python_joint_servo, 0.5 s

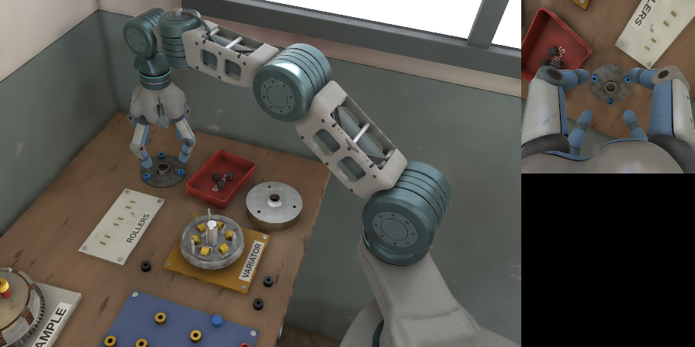R joints 48 -47 50 49 -1 82 -1, 681 -134 88, -1 0 -100, 100 1 -1, 86, tips 0 -52 158, 54 0 158, 0 54 158, -55 0 158. Torso joints 485. Camera 130 449 764, 34 -64 -69, -86 -52 5
arm.servo_j([0.839, -0.815, 0.871, 0.853, -0.015, 1.427, -0.016])
arm.gripper.move(0.086)
arm.move_thumb(0.000, -0.052, 0.158)
arm.move_index(0.054, 0.000, 0.158)
arm.move_middle(0.000, 0.054, 0.158)
arm.move_ring(-0.055, 0.000, 0.158)
torso.move(0.485)

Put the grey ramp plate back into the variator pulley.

arm.servo_j([0.793, -0.751, 0.930, 0.808, -0.004, 1.401, -0.004])
arm.gripper.move(0.045)
arm.move_thumb(0.000, -0.029, 0.158)
arm.move_index(0.032, 0.000, 0.158)
arm.move_middle(0.000, 0.032, 0.158)
arm.move_ring(-0.033, 0.000, 0.158)
